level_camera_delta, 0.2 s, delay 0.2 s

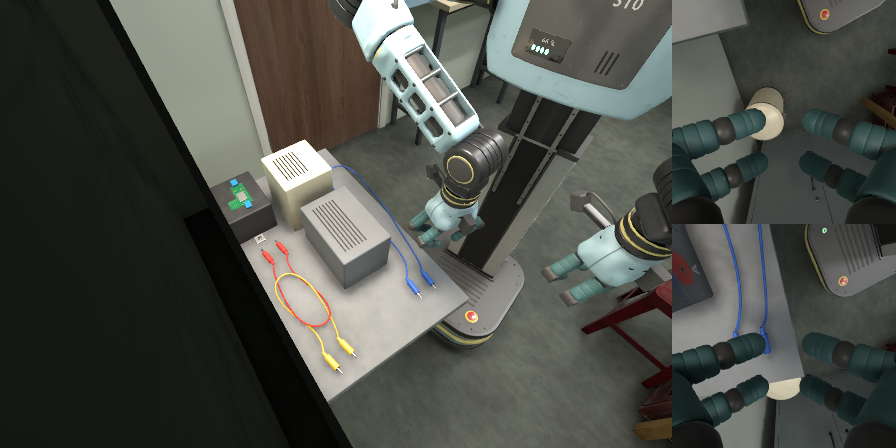R 182 562 374, -2 100 6, 94 0 34, 23, tips 19 -19 109, 19 19 109, -19 19 109, -19 -19 109. L 339 474 223, -2 100 5, 94 0 34, 23, tips 19 19 109, 19 -20 109, -19 -20 109, -19 19 109. Base. Camera 662, -3 81 59, 100 4 0

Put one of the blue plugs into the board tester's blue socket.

R473563476500480500501t500500500i500500500m500500500r500500500 L500500500500500500501t500500500i500500500m500500500r500500500
